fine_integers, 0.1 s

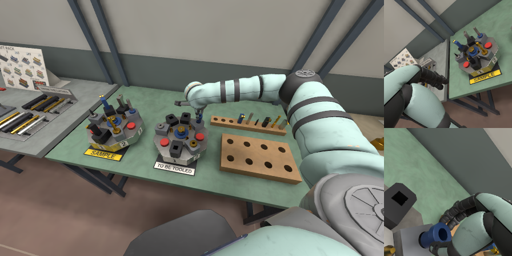R 539 -224 1006, -1 -2 -100, 80 -60 0, 26, tips 13 18 104, 20 57 105, 5 58 105. L 270 329 1275, 0 0 -100, -100 0 0, 81, tips 13 10 103, 18 -89 104, 3 -90 105. Base. Head -19 44. Camera 104 -26 1432, 63 -23 -74, -33 -95 2
53884,-22364,100616,28007,13938,-319,2649,1303,1824,10417,2005,5674,10473,525,5792,10514,26996,32935,127530,22213,-22199,-35,8060,1273,1032,10331,1782,-8902,10426,342,-8951,10525,0,0,0,-3320,7679

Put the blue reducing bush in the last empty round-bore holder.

54013,-22267,100168,27963,13916,-528,1159,1400,3407,10030,1897,4895,10274,496,4907,10216,27019,32975,127510,22217,-22205,-48,8060,1270,1030,10332,1784,-8902,10427,342,-8951,10525,-5,-7,1,-3325,7675
